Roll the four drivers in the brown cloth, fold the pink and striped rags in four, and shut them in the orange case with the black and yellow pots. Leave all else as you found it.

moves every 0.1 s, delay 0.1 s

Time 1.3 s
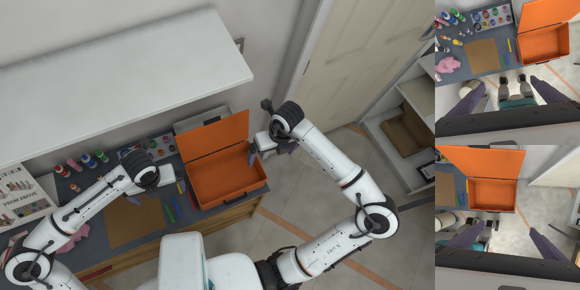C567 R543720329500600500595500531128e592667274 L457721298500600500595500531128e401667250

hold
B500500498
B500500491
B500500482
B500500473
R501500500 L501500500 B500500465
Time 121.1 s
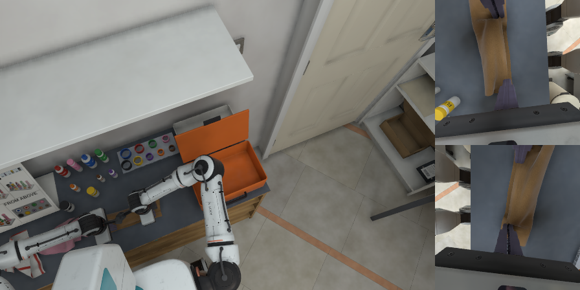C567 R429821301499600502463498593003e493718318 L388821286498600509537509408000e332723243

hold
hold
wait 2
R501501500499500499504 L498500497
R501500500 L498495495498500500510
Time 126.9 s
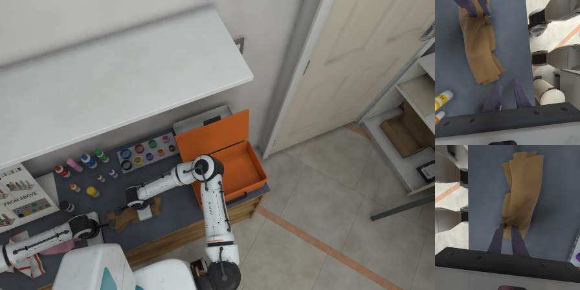C567 R427818304500600500463500593020e493717318 L387813277500600500537500407029e329719238

R504488499
R504487498
R504487498
R503489499e503490499
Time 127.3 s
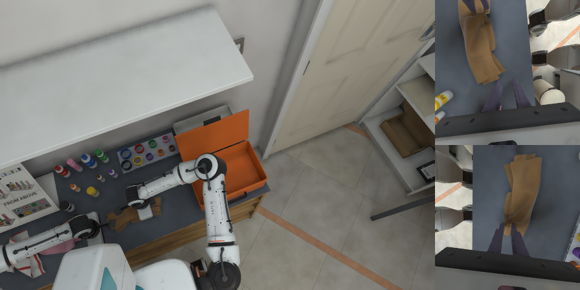C567 R429813304500600500463500593020e496714318 L387813277500600500537500407029e329719238

R502493499
R501497499
hold
hold
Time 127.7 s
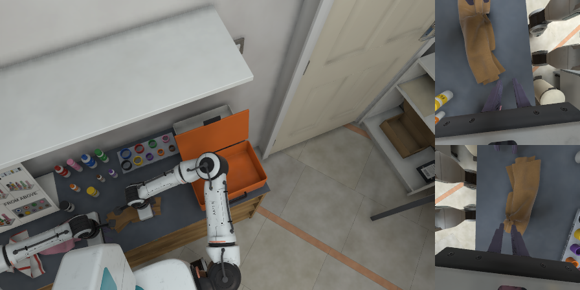C567 R430809303500600500463500593020e497711318 L387813277500600500537500407029e329719238

R504497501 L502498501500504500500
R507494502 L503495503500508500500
R511492503 L505494505500512500500
R513490504 L506494505500515500500
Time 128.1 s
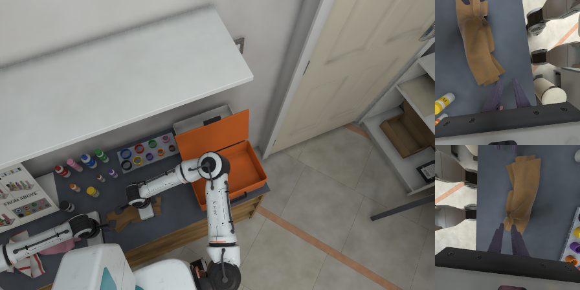C567 R431808304500600500463500593020e499710318 L387812278500600500532500405029e329718238

R513489505 L506495505500516500500
R512490505 L506496506500516500503
R512491503 L506497506500516500500
R511491503 L506498505500517500500
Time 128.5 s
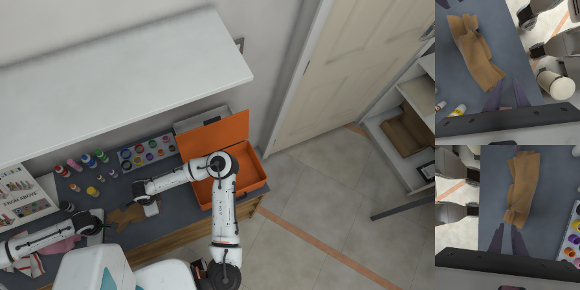C567 R437804305500600500463500593020e505708318 L390810280500600500509500400029e331717241

R510491503 L506498504500517500500e505496506
R509492503 L505499504500516500500e504496505
R508493502 L505501504500516500500e505499506
R507493502500500500496 L506503504500516500500
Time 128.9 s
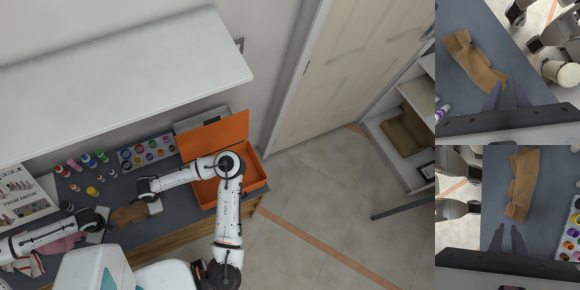C567 R441800307500600500463500593020e511706317 L392809282500600500484500401032e333716244

R507493502 L506505504500516500500
R507493502500500500494 L506506504500516500500
R506493502 L506508504500516500500
R505494502 L506510503500516500500
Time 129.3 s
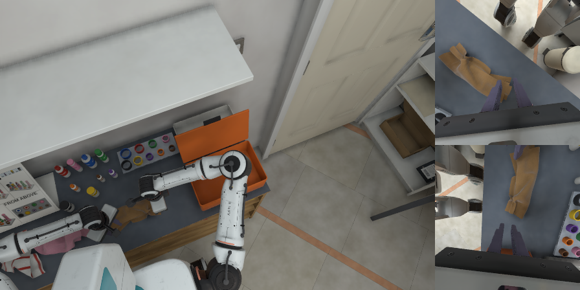C567 R444797308500600500463500593020e515704316 L395811284500600499460499408032e336717247

R504495502 L504511502500516500500
R504496501 L503511502501516499500
L502511501501512499500
L501510500500507500500
